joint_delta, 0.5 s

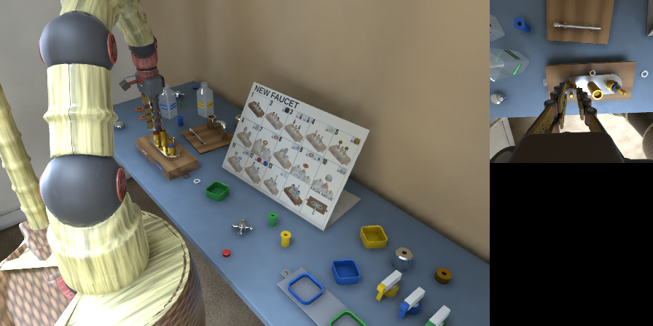R joints -54 36 25 72 -1 46 56, 439 550 116, 1 0 -100, -4 -100 0, 20. Torso joints 284. Base. Camera -94 -550 809, 52 62 -59, 76 -65 0

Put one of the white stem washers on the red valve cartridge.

R500506503498500492500515 B500500500
